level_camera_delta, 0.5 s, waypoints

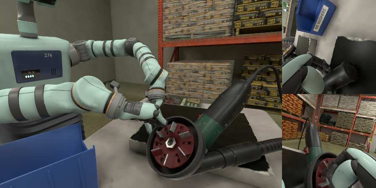R 47 186 347, 56 75 35, 77 -32 -55, 0, tips 18 37 67, 14 43 105, 5 37 63. L 56 267 437, 41 90 -12, 62 -17 77, 24, tips 2 -20 103, 20 -52 104, 3 -61 105. Camera 1066, -1 27 96, 100 3 0

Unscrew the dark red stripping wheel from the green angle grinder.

R500502503500500500500t500501501i499508501m500500500 L501497500501508500487t500501500i501500500m499500500
